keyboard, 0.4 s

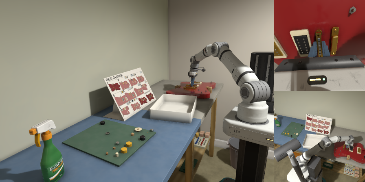R 489 422 1675, -7 100 5, -52 0 -86, 15. Base. Camera 501, -1 26 96, 100 5 0

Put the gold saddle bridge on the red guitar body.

> f7 s1 x5
